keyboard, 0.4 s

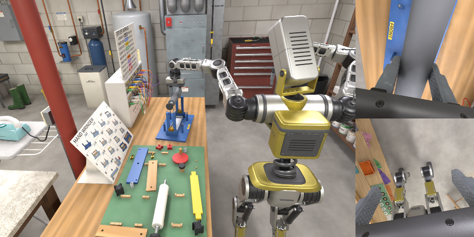R 577 472 1169, 0 100 0, 100 0 -10, 110. L -35 589 1299, -1 100 -1, -97 -1 22, 43. Base. Camera 833, -2 50 86, 100 4 0

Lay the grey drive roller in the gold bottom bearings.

L> f36 w13 x12
